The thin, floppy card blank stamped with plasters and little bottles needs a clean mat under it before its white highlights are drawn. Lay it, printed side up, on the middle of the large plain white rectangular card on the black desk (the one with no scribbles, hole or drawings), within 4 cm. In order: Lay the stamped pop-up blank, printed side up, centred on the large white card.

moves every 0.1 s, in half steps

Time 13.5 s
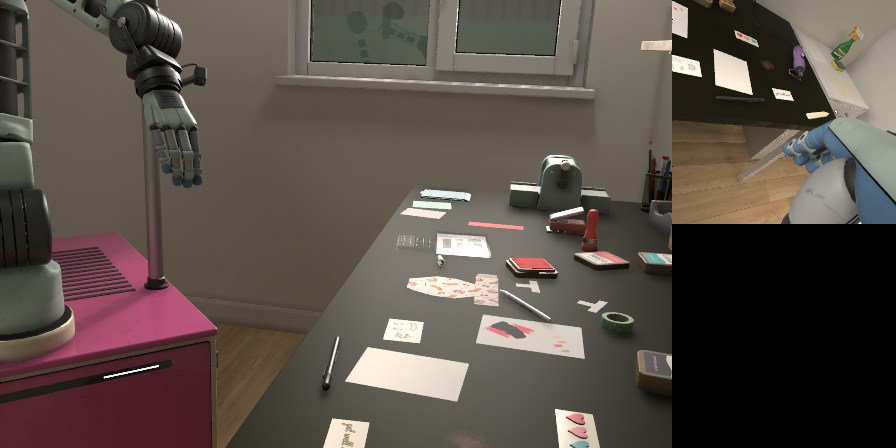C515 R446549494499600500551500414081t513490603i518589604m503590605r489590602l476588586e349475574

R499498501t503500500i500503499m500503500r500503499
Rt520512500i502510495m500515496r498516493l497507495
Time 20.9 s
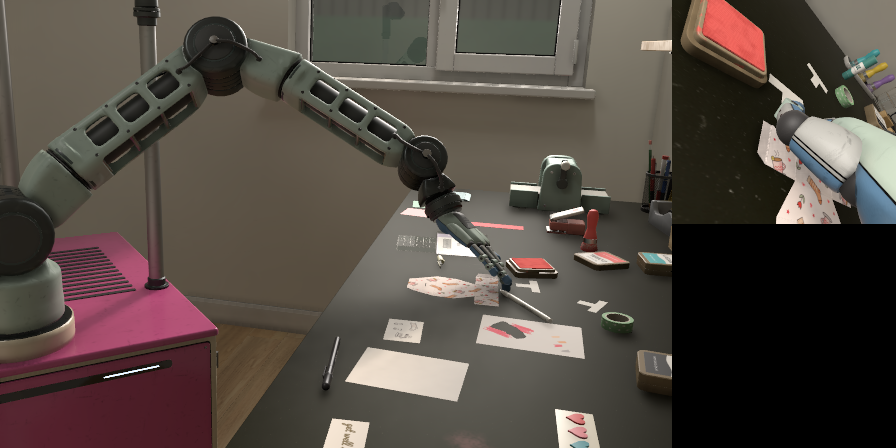C515 R558600530490598485582500443025t546576557i520611592m504615598r485622582l468604571e447510573

R483508500
R470508499m501493504
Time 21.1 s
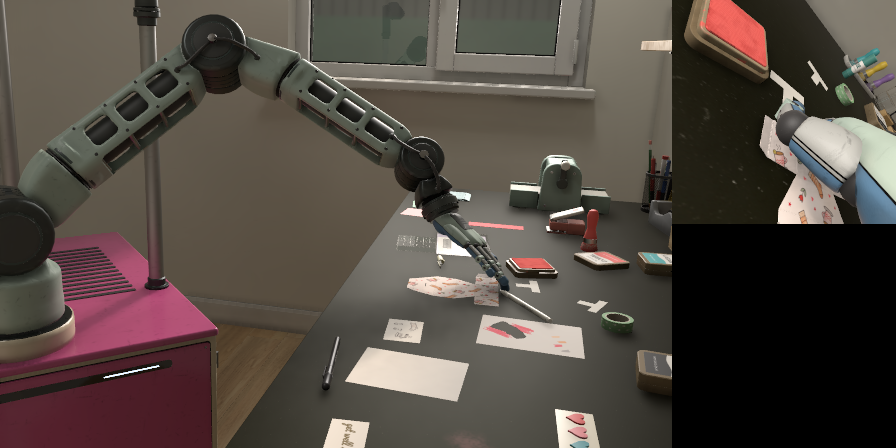C515 R556600530490598484583499444026t546576557i520611592m506618595r485622582l468604571e446509573

R458506498i500499500m499491505
R450504500i500501499m496489506
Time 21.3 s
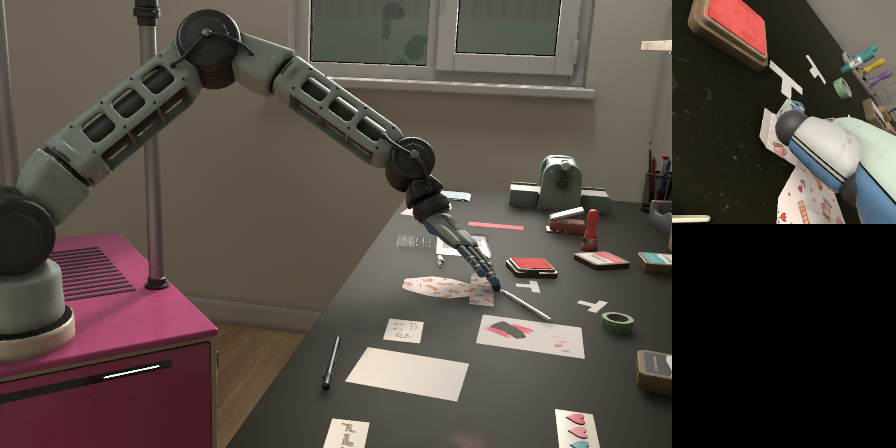C515 R552600530491598484583499444026t546576557i520611592m505618595r485622582l468604571e444507574

R450504500i501503497m495487507
R450504497i501506494m495485508
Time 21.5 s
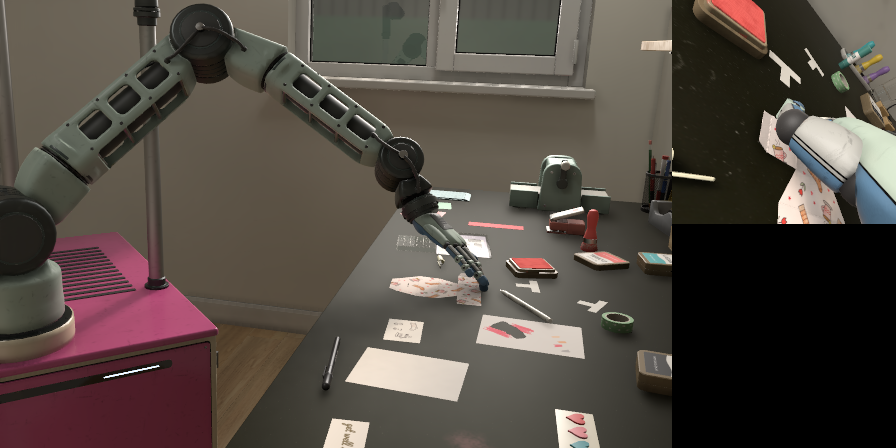C515 R547600530491598484583499444026t546576557i521612591m502616596r485622582l468604571e441505575

R450504497i501506494m497483509
R449504498i500504496m499484509
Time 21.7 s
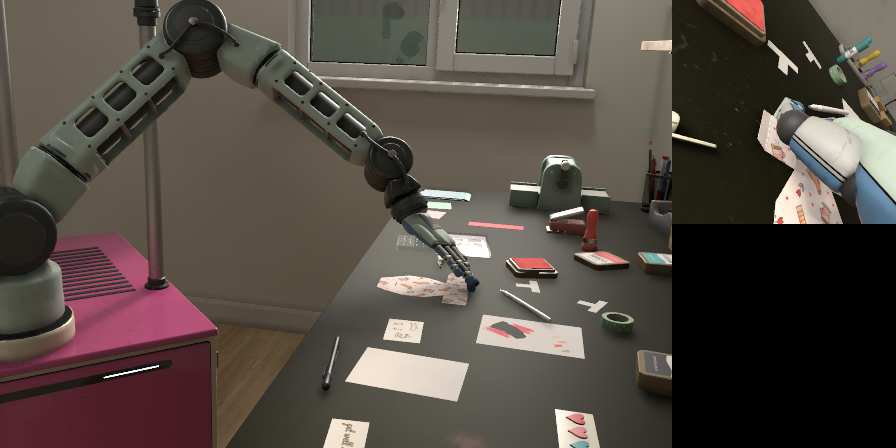C515 R543600529491598484583499444026t546576557i521614589m500615596r485622582l468604571e438503576

R449504498i500498502m503485509
R449506498i499496504m506486509
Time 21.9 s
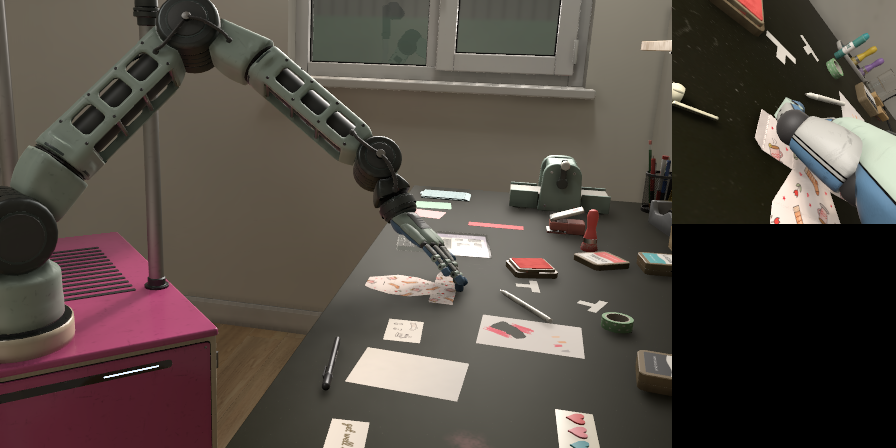C515 R538600529491598484583499444026t546576557i521612590m501615597r485622582l468604571e434501577

R450506500m508486509
R449506498m507485509
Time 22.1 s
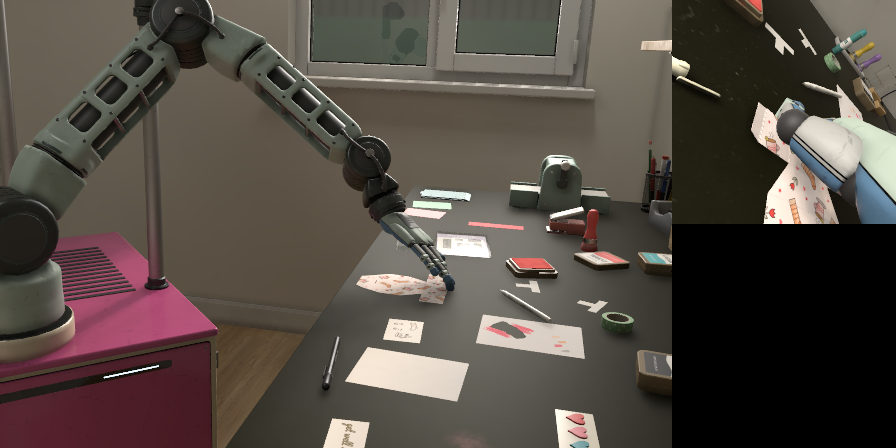C515 R533600529491598484583499444025t546576557i520611592m507617596r485622582l468604571e431499578

R449506498i500499501m504483509
R449506498m499485508
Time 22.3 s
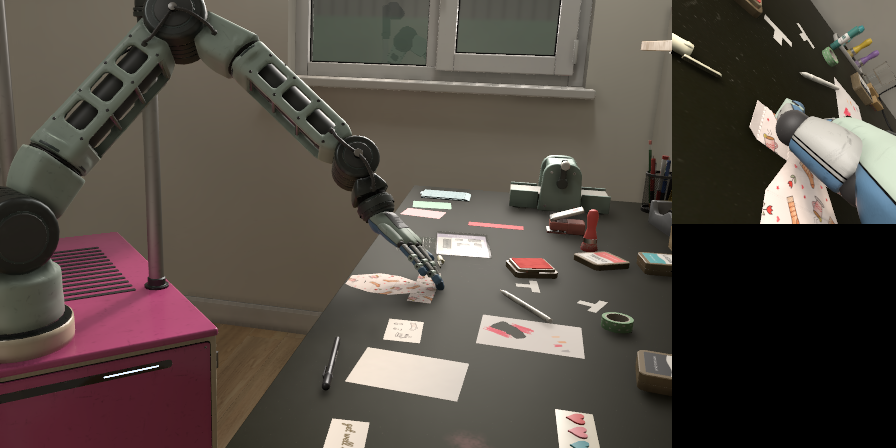C515 R528600529491598484583498444025t546576557i520610592m510617596r485622582l468604571e428497579

R450506500i500498501m492486508
R456504500i500499500m487487507
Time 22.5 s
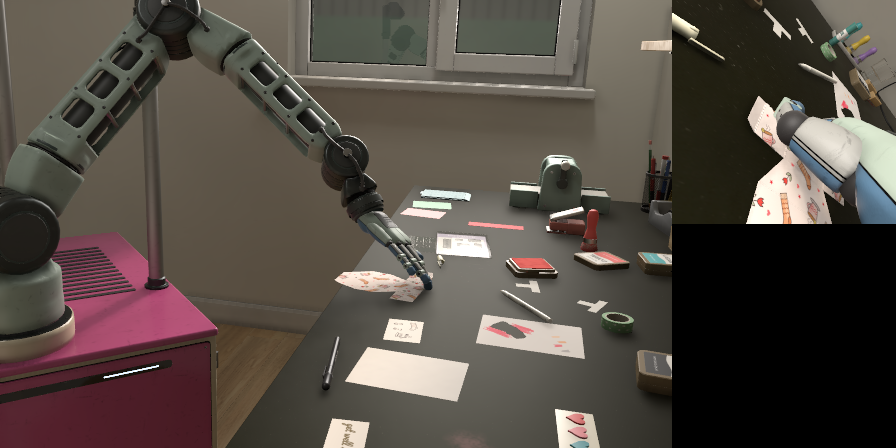C515 R524600529491598484583498444025t546576557i520609593m506616597r485622582l468604571e425495580

R463500498m487486507
R472496498m488486506
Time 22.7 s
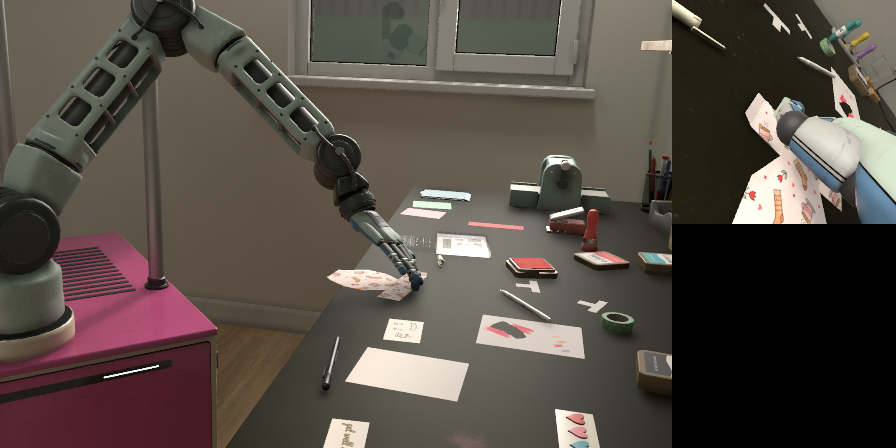C515 R521600529491598484583499444022t546576557i520609592m497612599r485622582l468604571e423494581

R476492499m495489505
R482476499m504495502
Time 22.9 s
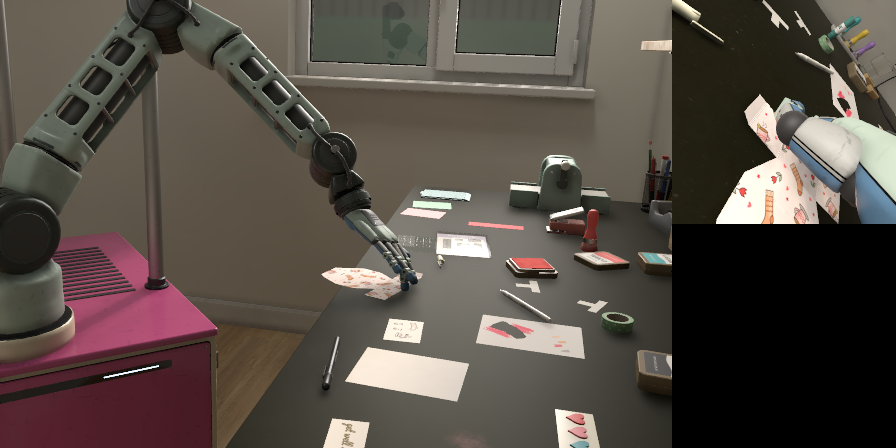C515 R518599529490598485583500444019t546576557i520609592m493606601r484622582l468604571e421492580

R489456500503498500500m513503499
R484454499504488493500m513509496
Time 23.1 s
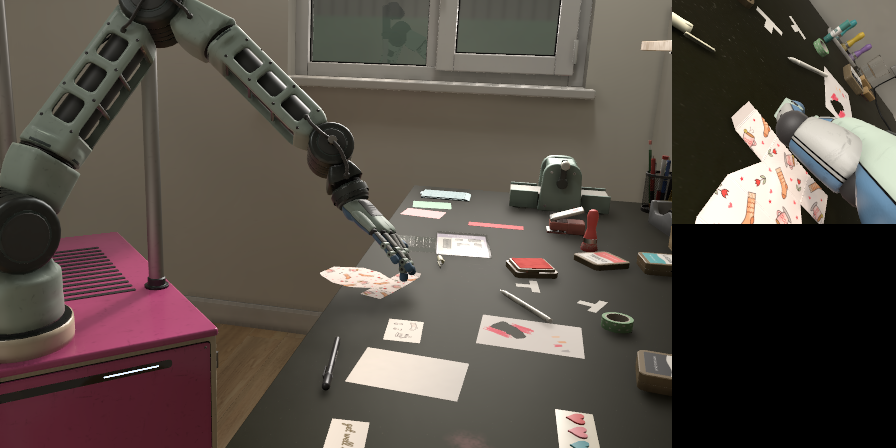C515 R518594529491599486584500445020t546576557i520609592m502608601r485622582l468604571e418490579

R473464496505476486500m506508496
R470474496507474484500m500505497
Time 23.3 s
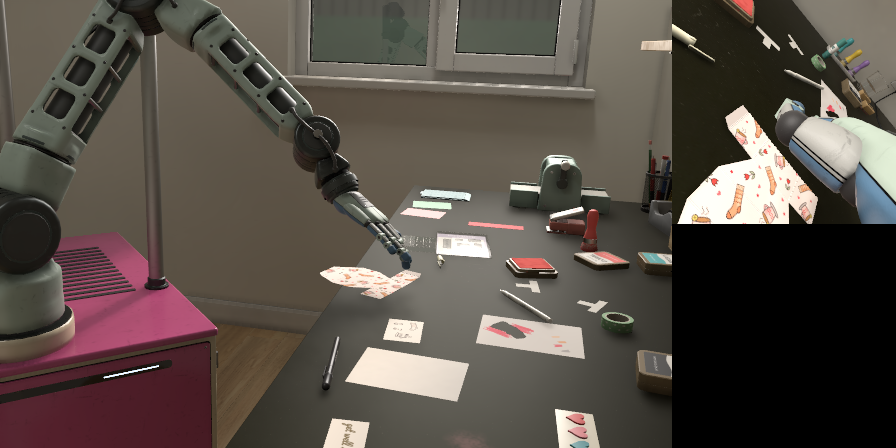C515 R515591528498599487589496454023t546576557i520609592m506613598r485622582l468604571e413485574

R482484499504484490500m497502499
hold
